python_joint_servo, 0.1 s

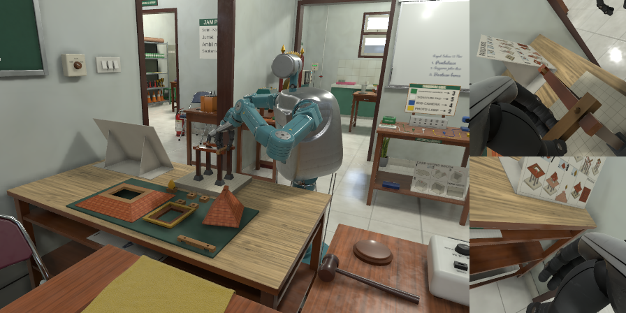R joints 89 68 -95 129 39 -66 74, 481 -262 77, 0 0 -100, 100 0 0, 29, tips 15 25 124, 21 69 125, 4 69 125. L joints 76 54 -54 132 67 -80 34, 454 156 194, 1 0 -100, -80 60 0, 13, tips 16 -32 124, 21 -60 125, 4 -60 126. Torso joints 223. Base. Camera 568 1569 592, -11 -95 -30, -99 11 2
right.servo_j([1.550, 1.178, -1.658, 2.260, 0.686, -1.160, 1.291])
right.gripper.move(0.029)
right.move_thumb(0.015, 0.025, 0.124)
right.move_index(0.021, 0.069, 0.125)
right.move_middle(0.004, 0.069, 0.125)
left.servo_j([1.330, 0.947, -0.948, 2.308, 1.171, -1.394, 0.595])
left.gripper.move(0.013)
left.move_thumb(0.016, -0.032, 0.124)
left.move_index(0.021, -0.060, 0.125)
left.move_middle(0.004, -0.060, 0.126)
torso.move(0.223)
base.move(0.000, 0.000, 0.000)

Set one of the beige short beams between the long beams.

right.move_thumb(0.015, 0.024, 0.124)
right.move_index(0.021, 0.068, 0.125)
right.move_middle(0.004, 0.068, 0.125)
left.servo_j([1.320, 0.949, -0.952, 2.309, 1.160, -1.386, 0.594])
left.gripper.move(0.000)
left.move_thumb(0.017, -0.045, 0.120)
left.move_index(0.021, -0.053, 0.122)
left.move_middle(0.004, -0.055, 0.124)
